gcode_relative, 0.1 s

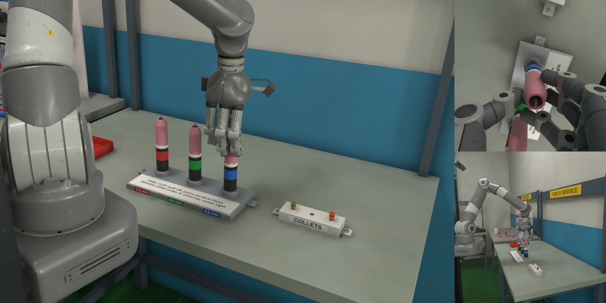R 512 27 148, 0 0 -100, -91 -42 0, 25, tips 0 -20 173, 30 23 178, 0 29 179, -30 -4 170. Camera -243 -601 570, 70 58 -41, 65 -76 3

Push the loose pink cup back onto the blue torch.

G91 G1 X-2.2 Y-1.1 Z0.3 A0.0 B0.0 C0.0 S48.8
M100 (thumb) 0.0 -5.4 0.8
M100 (index) 0.0 3.5 0.1
M100 (middle) 0.0 2.4 -0.4
M100 (ring) 0.0 11.8 2.2
